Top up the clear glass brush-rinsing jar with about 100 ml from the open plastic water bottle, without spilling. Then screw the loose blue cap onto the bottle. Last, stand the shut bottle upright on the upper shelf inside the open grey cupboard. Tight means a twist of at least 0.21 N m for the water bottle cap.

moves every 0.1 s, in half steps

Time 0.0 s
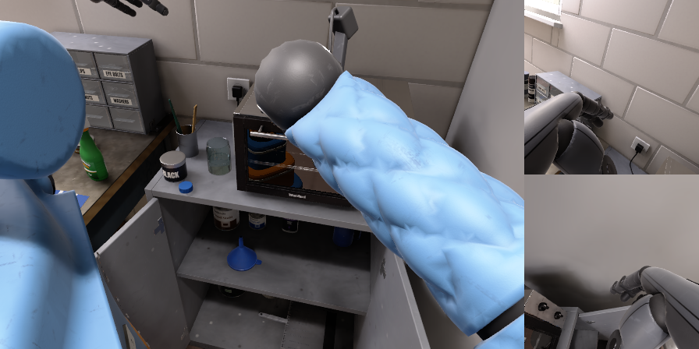C537 R530566346503566575588534467096t517487622i529606624m506607625r482607621e536545251 L439538444563560549559504420096t517513622i529394624m506393625r482393621e350533405

R499498496 L499498496r500501500
L500502502t500496501i500504501m500505500r500505500
L503510508500502500500
L509526519502504498500i500504501m500505500r500505500
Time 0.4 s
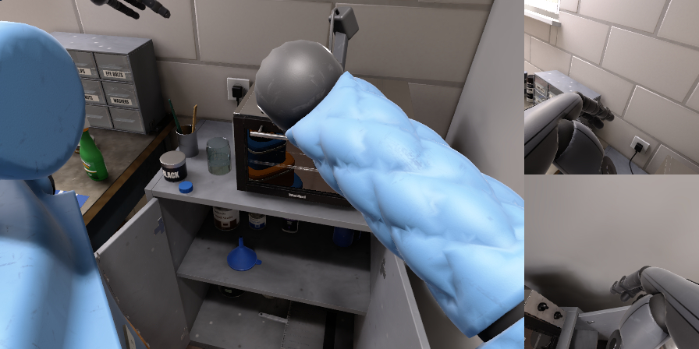C537 R530566346502566575588534467096t517487622i529606624m506607625r482607621e536545250 L440540446564560549559504419095t517509623i529398625m506397625r482398621e351534406

L516544532502504498500t500494501i499506500m500505500r500505500
L520558543502506498500t500496501i500504500m500501500r500505500
L524568553502506498500t500486502i500506501m500503500
L526572556502508498500t500498500i500501500m500503500
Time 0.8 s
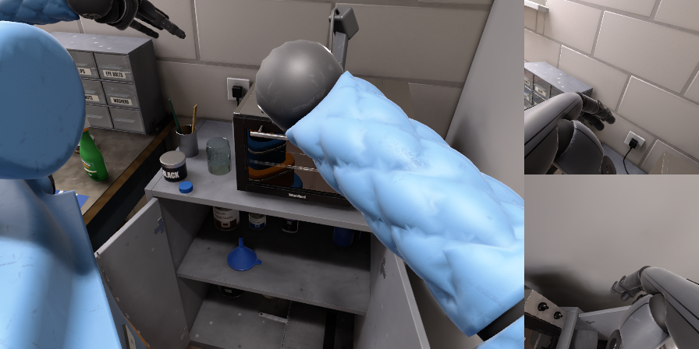C537 R530566346502566575588534467096t517487622i529606624m506607625r482607621e536545250 L446554457567559546555503416082t517500625i528404625m506401625r483403621e352543414

L528572556502508498500t500491501i500506501m500504500
L528570556502510500500t500482501i499512501m500507501
L529570558502512500500t500504499i500498499m500501500e511550528
L527568560502512500500m500498500e510544523
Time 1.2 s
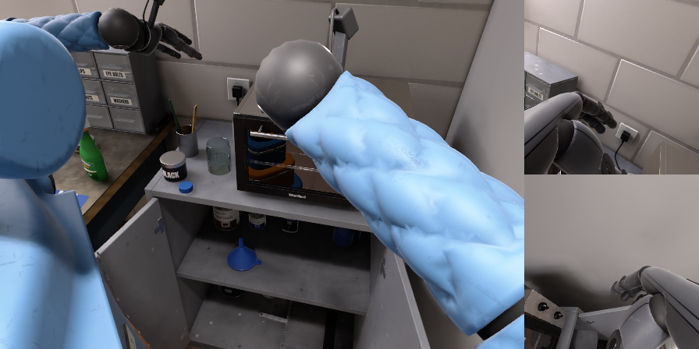C537 R530566346502566575588534467096t517487622i529606624m506607625r482607621e536545250 L453571471571558541547504412070t517494625i528409625m506406625r483403621e354556422

L527566560502514502500i501492499e512544522
L531566559502514502500m500498500e519548525
L533568559500514500500
L537568556500514498500
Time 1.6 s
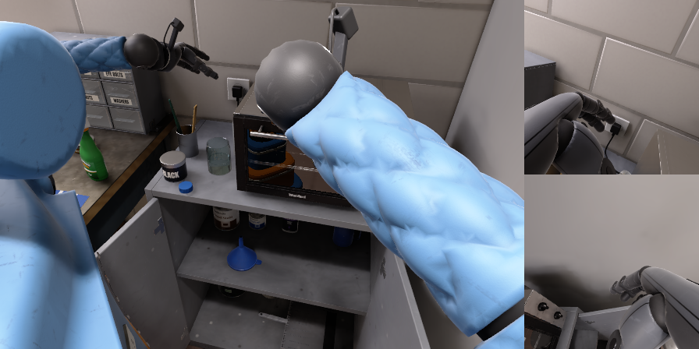C537 R530566346502566575588534467096t517487622i529606624m506607625r482607621e536545250 L461587484574558532537505407084t517503623i528403625m506403625r483403621e358567427

L538564556499514496500
L540566556497512494500e551646521
L544568553497512494500e561624513
L545560545499512494500
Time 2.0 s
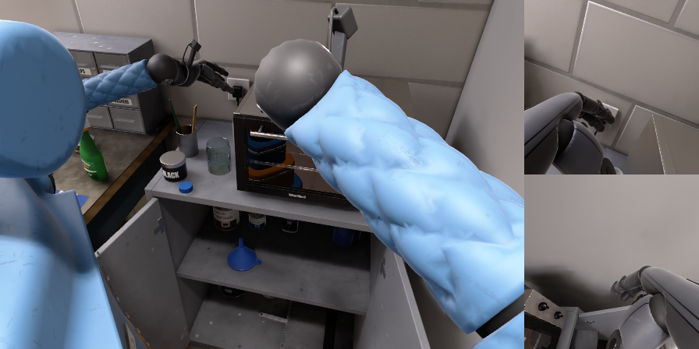C537 R530566347502566575588534467096t517487622i529606624m506607625r482607621e536545250 L471603497579556523527501404084t517503623i528403625m506403625r483403621e368593432

L540550540499510496500
L528536530499506496500
L518522519499504496500
L508510511
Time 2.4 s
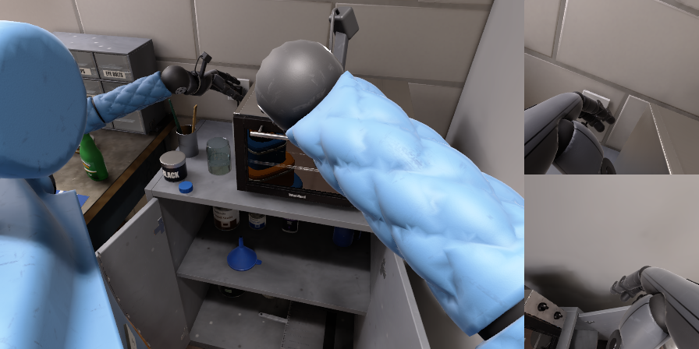C537 R530566346503566575588534467096t517487622i529606624m506607625r482607621e536545250 L477611503582555518522500402084t517503623i528403625m506403625r483403621e376603432

hold
hold
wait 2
L497496496
L495492495
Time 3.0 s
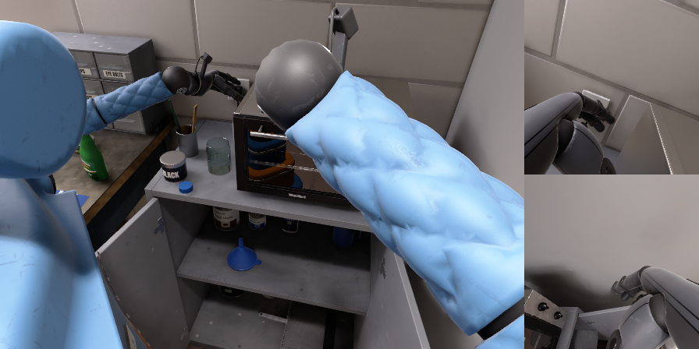C537 R530566346502566575588534467096t517487622i529606624m506607625r482607621e536545250 L477611503582555519522500403084t517503623i528403625m506403625r483403621e377604432

hold
hold
hold
L499504496t500498500i500502500m500503500r500502500
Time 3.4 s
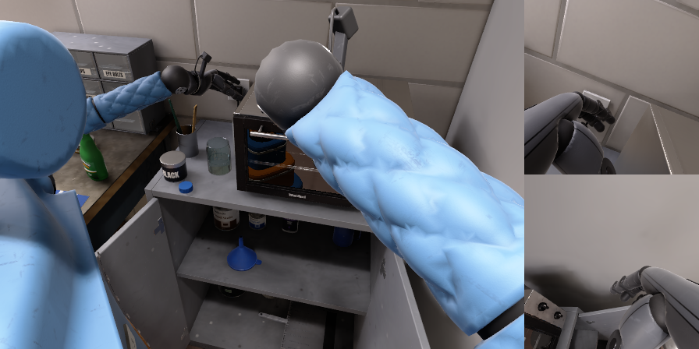C537 R530566346502566575588534467096t517487622i529606624m506607625r482607621e536545250 L477610503582555519522500403084t517503623i528403625m506403625r483403621e376603432

L499514496t500493501i500503501m500502500
L501530496t500498500i500501500r500502500
L504544497t500494501i500503500m500501500
L506554497t500487501i500507501m500504500
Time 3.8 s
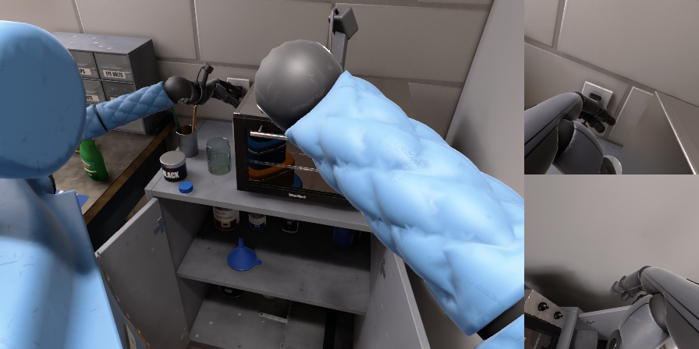C537 R530566346502566575588534467096t517487622i529606624m506607625r482607621e536545250 L478619503582554519522500403076t517498624i528407625m506405625r483405621e377606431

L505558495t500501500i500499500m500500499r500501500e509528492
L503554495500498500500t500499500i500500499m500501500e509526492
L502548498t500508499i500497499r500501500e513526492
L504540497e510524490
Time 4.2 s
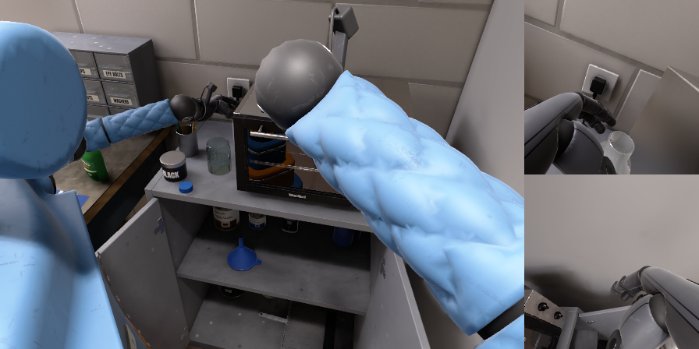C537 R530566346502566575588534467096t517487622i529606624m506607625r482607621e536545250 L479631503582555519523500403074t517497624i528407625m506406625r483406621e378612429

L502534498e511520492
L502530498e509518494
L502522498
L501514496
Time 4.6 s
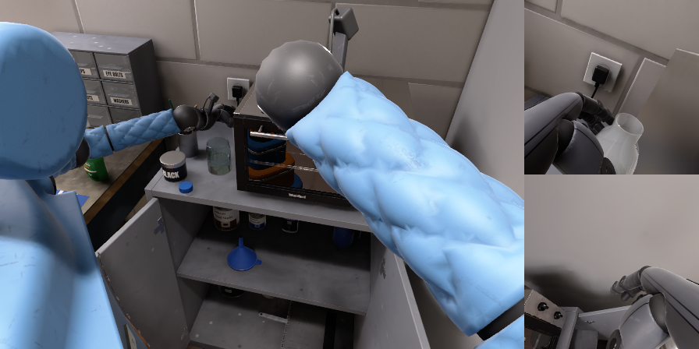C537 R530566346502566575588534467096t517487622i529606624m506607625r482607621e536545250 L479638503582555519523500403077t517500624i528407625m506407625r483406621e379616428

L499506496
hold
L498498498
Lt500498500i500502500m500503500r500503500
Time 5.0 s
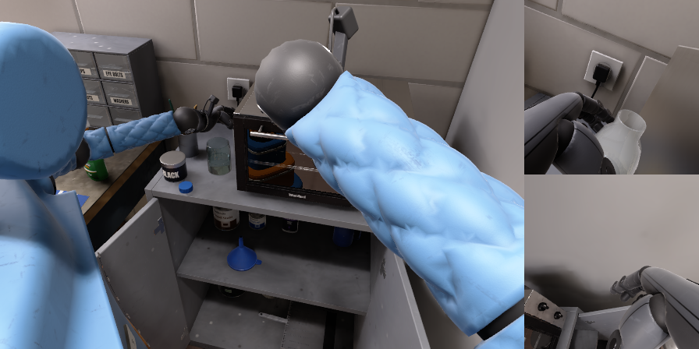C537 R530566346502566575588534467096t517487622i529606624m506607625r482607621e536545250 L479639503581555519523500403077t517500624i528407625m506407625r483406621e380617428

Lt500496500i500505500m500505500r500505500
Lr500505500
Lt500496500i500505500m500505500r500505500
Lt500496500i500505500m500505500r500505500
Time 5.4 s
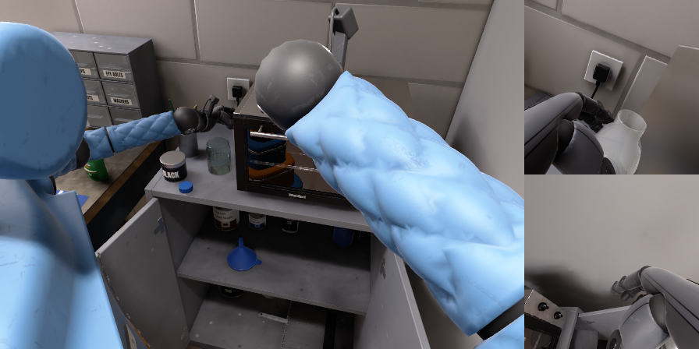C537 R530566346502566575588534467096t517487622i529606624m506607625r482607621e536545250 L479639503581555519523500403067t517496624i527412625m506413625r484412621e380617428

Li500505500m500505500r500505500
L499496496t500501500i500505500m500505500r500505500
Li500505500m500505500r500505500
Li500505500m500505500r500505500
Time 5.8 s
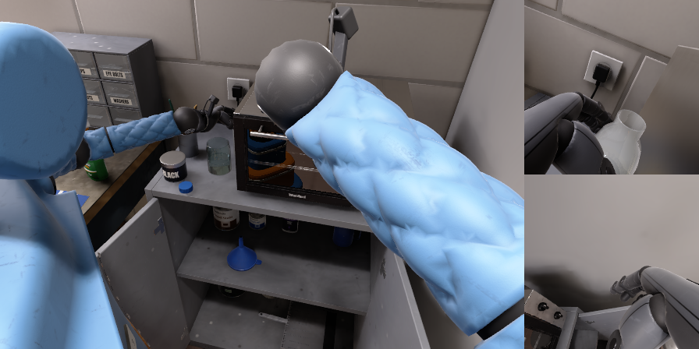C537 R530566347502566575588534467096t517487622i529606624m506607625r482607621e536545250 L479639503581555519523500403061t517496624i527418625m506418625r484418621e380617428

Li500505500m500499500r500505500
Li500505500m500498500r500505500
Lt500495500i500502500m500502499r500505500
Lt501484500i500507499m500506499
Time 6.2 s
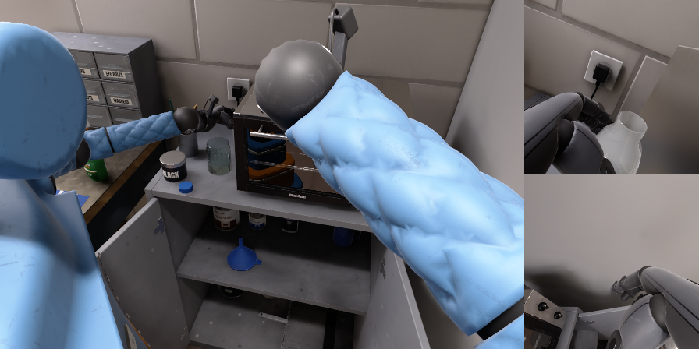C537 R530566346502566575588534467096t517487622i529606624m506607625r482607621e536545250 L479639503582555519523500403060t517496624i526421625m506419624r485424621e380617428

Lt501474498i499512498m500509498
Lt501472498i499514498m500508499r500504499
Lt501472497i499515498m500509499
Lm500510499
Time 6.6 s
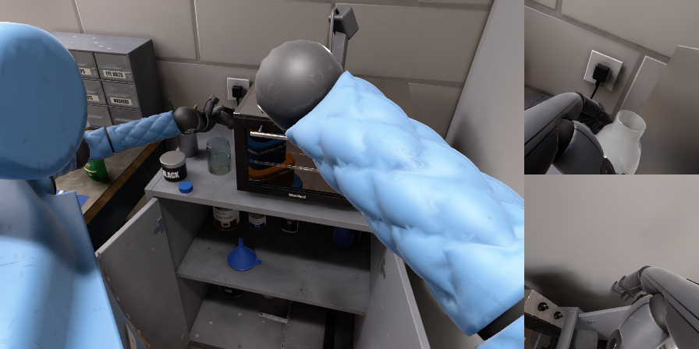C537 R530566346502566575588534467096t517487622i529606624m506607625r482607621e536545250 L479639503582555519523500403056t517494624i526422625m506421624r485424621e380617428

hold
Lm500509498
hold
L498490498
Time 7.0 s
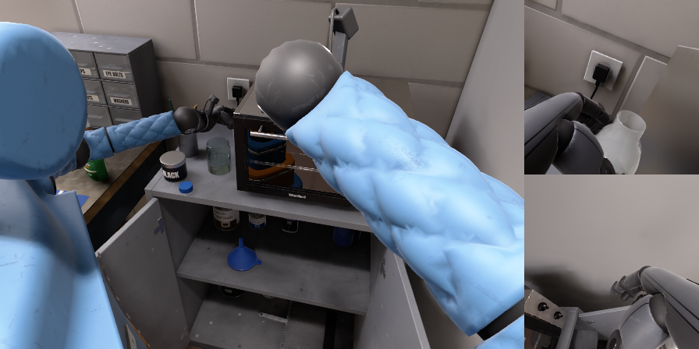C537 R530566346502566575588534467096t517487622i529606624m506607625r482607621e536545250 L479639503581555519523500403055t517494624i526423625m506421625r485425621e380617428

L498482498
L497468496
L495456497
L493446497
